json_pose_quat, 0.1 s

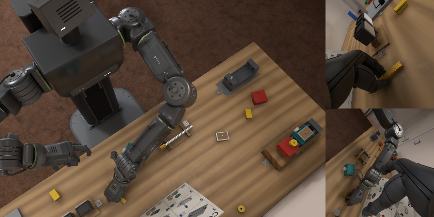R 371 -200 1122, 23 1 -97, 10 99 3, 81, tips 13 -9 103, 20 88 104, 5 89 105, -8 34 56, -18 33 50. L 466 -164 813, 7 1 -100, -22 98 -1, 7, tips 13 -28 104, 20 -48 105, 5 -48 105, -8 -35 47, -18 -35 43. Base. Camera 676 -98 1955, -31 23 -92, 59 81 0
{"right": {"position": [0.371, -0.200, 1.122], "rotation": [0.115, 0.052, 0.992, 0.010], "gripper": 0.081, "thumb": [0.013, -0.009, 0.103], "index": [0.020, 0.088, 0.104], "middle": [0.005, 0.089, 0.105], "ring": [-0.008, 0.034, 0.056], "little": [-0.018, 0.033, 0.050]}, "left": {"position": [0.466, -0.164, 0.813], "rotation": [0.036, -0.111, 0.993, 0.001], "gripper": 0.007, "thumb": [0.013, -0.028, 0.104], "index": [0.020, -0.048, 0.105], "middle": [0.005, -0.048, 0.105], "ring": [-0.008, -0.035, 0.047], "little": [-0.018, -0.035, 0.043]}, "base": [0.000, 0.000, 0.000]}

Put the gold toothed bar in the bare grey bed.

{"right": {"position": [0.371, -0.199, 1.120], "rotation": [0.115, 0.048, 0.992, 0.011], "thumb": [0.013, -0.010, 0.103], "little": [-0.018, 0.033, 0.051]}, "left": {"position": [0.467, -0.153, 0.832], "rotation": [0.042, -0.133, 0.990, -0.003], "gripper": 0.000, "thumb": [0.015, -0.043, 0.099], "index": [0.019, -0.041, 0.102], "middle": [0.005, -0.042, 0.102], "ring": [-0.008, -0.035, 0.048]}}
